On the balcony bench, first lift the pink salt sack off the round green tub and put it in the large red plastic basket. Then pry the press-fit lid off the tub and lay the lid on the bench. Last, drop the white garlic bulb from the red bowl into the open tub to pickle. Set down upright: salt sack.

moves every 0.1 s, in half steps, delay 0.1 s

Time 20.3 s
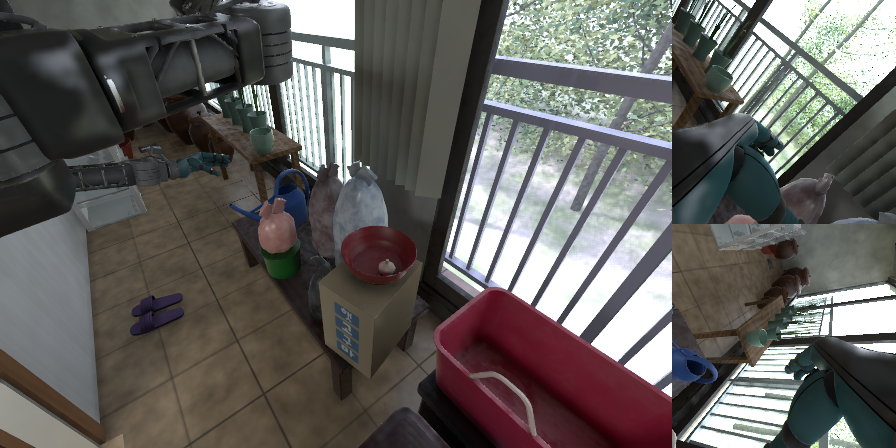C537 R429541492552574541438500578096t515488623i521606624m504606625r487607622e470512380 L396612486596528505506500400096t515512623i521394624m504394625r487393622e284577404

R502542501e500544500 L500542500e497542501
R500546500e500546500 L500546500e501544498
R500544500e500542500 L500544500e500544500
R500544500e500542500 L500544500e500544500
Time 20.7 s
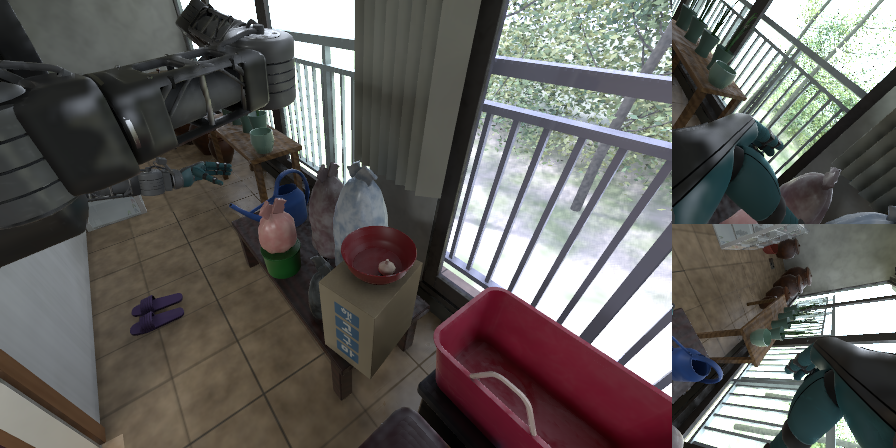C537 R429549492552574541438500578096t515488623i521606624m504606625r487607622e470521380 L396621486596528505506500400096t515512623i521394624m504394625r487393622e284585404

R500542500e500542500 L500542500e497542503
R500542500e500544500 L500542500e497542503
R500546500e500546500 L500546500e501546498
R500546500e500546500 L500546500e501546498
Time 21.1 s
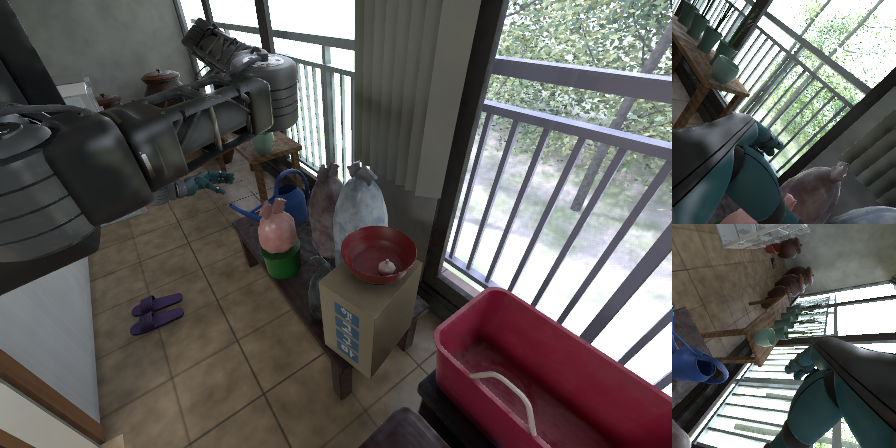C537 R429558492552574541438500578096t515488623i521606624m504606625r487607622e470530380 L396630486596528505506500400096t515512623i521394624m504394625r487393622e284594404

R500544500e500546500 L500544500e500544500
R500542500e500544500 L500542500e497542501
R500542500e500542500 L500542500e497542501
R500544500e500542500 L500544500e497544501
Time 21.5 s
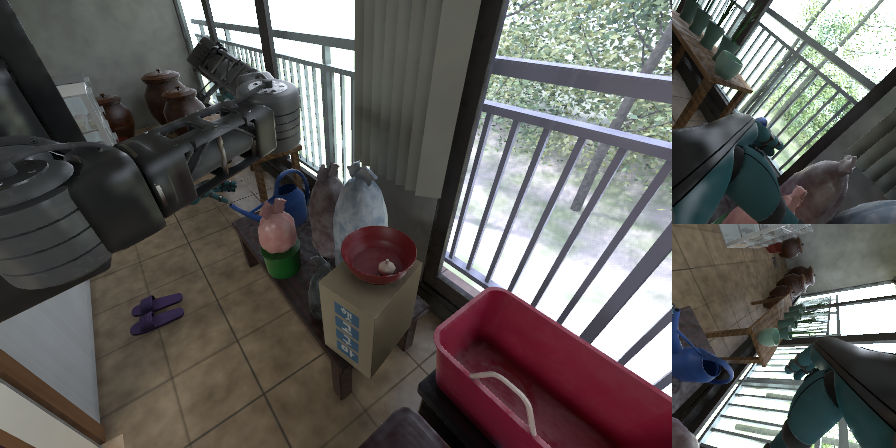C537 R429566492552574541438500578096t515488623i521606624m504606625r487607622e470539380 L396637486596528505506500400096t515512623i521394624m504394625r487393622e284603404

R500546500e500546500 L500546500e500546500
R500546500e500546500 L500546500e500546500
R500546500e500546500 L500546500e501546498
R500544500e500544500 L500544500e499544502
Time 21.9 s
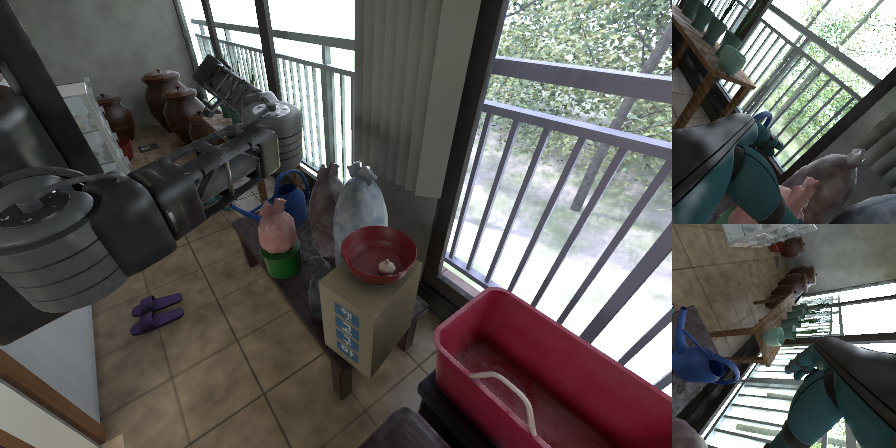C537 R429576492552574541438500578096t515488623i521606624m504606625r487607622e470548380 L396648486596528505506500400096t515512623i521394624m504394625r487393622e284612404

R500546500e500546500 L500546500e500544500
R500542500e500544500 L500544500e497542501
R500544500e500544500 L500544500e500544500
R500544500e500544500 L500542500e500544500
